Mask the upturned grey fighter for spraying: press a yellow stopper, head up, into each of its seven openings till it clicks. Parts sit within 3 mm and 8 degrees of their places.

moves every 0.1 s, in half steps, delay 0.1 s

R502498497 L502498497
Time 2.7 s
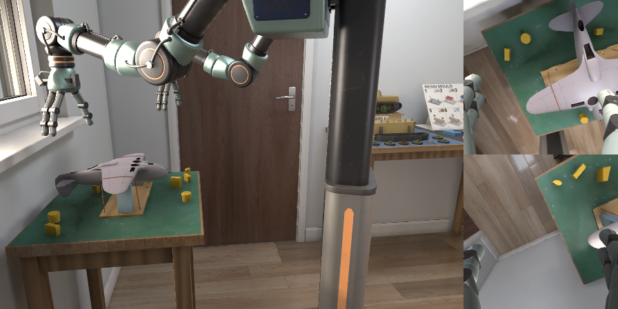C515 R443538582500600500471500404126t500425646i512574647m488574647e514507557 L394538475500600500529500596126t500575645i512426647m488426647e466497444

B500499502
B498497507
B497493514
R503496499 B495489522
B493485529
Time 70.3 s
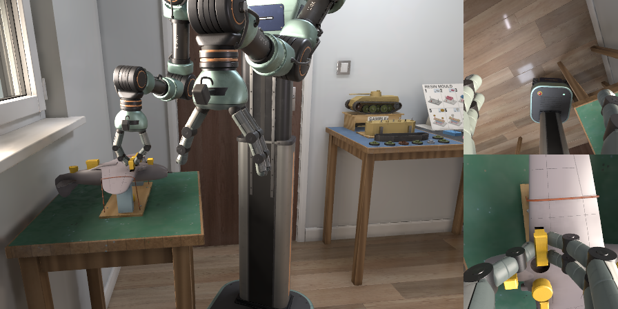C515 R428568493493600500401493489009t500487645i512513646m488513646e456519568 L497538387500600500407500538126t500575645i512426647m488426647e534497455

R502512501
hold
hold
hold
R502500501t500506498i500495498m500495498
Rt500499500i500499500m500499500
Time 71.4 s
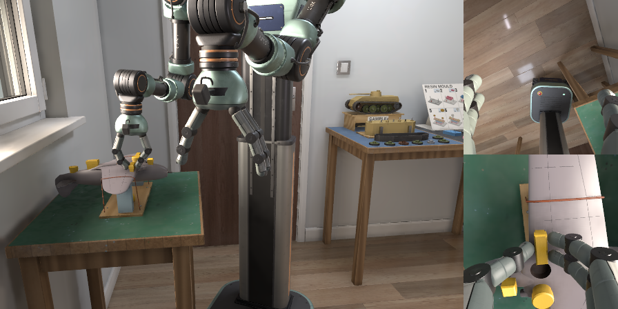C515 R428570493493600500401493489016t500483645i512516646m488516647e457519568 L497538387500600500407500538126t500575645i512426647m488426647e534497455

R499480502498500499500t500498500i500502500
R492480502499500497500
R483482501500500493500
R477488499501500491500t500499500
R476498501501500491500
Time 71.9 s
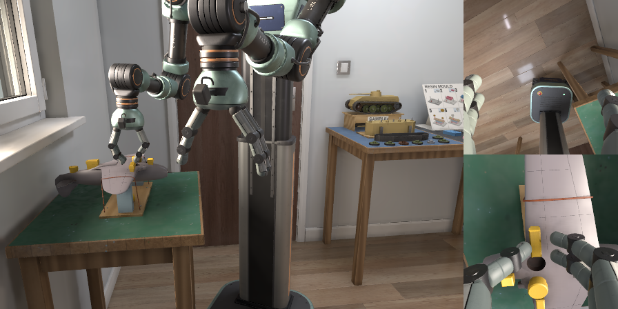C515 R426566493496600499401496489021t500481645i512519646m488518647e450518569 L497538387500600500407500538126t500575645i512426647m488426647e534497455

R487514506
R499524509499500497500
R505528511
R501534513
R498532513t500495503
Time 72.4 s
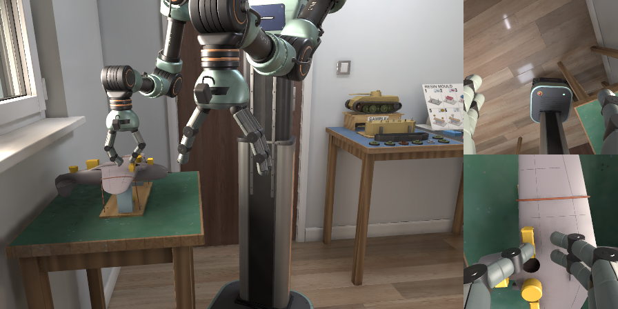C515 R424568493500600499401500489016t500485642i512519647m488519647e442516570 L498538387500600500407500538126t500575645i512426647m488426647e534497455

Rt500492505
R492528512t500490506
Rt500488507
R493524510t500487508
R492504504t500486508
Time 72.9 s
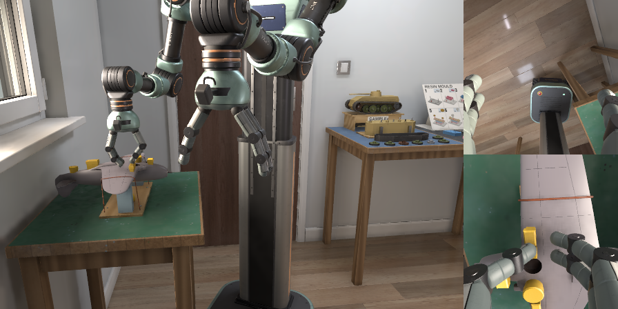C515 R424568493501600499401501489015t500486642i512519647m488519647e442516571 L498538387500600500407500538126t500575645i512426647m488426647e534497455

R489480498t500480507i500505500m500505500
R491456496t500470504i500513500m500513500
R492432497t500471498i500521500m500521500
R486412496t500479497i500526500m500526500
R474408492t500482497i500528500m500528500
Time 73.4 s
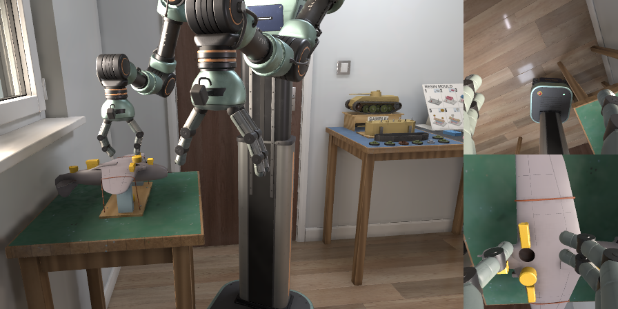C515 R421558492500600500401500489061t500455648i512533647m488533647e437515569 L497538386500600500407500538126t500575645i512426647m488426647e534497455

R464428488t500481499i500529500m500529500
R462458489t500476499i500528500m500528500
R476482493t500482499i500517500m500517500
Ri500510499m500511499
hold
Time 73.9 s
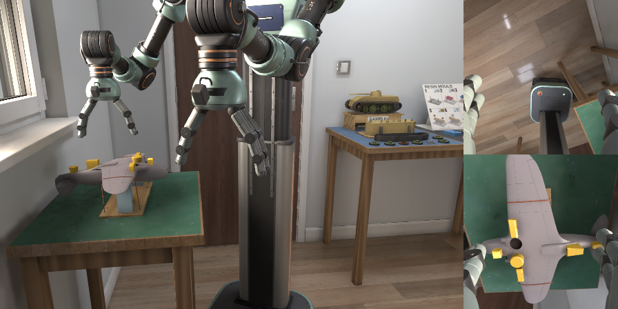C515 R414545489500600500401500489126t500425646i512571647m488571647e420508566 L497538387500600500407500538126t500575645i512426647m488426647e534497455

Rt500501500
Rt500501501
Ri500501500
R500500500
R502502501
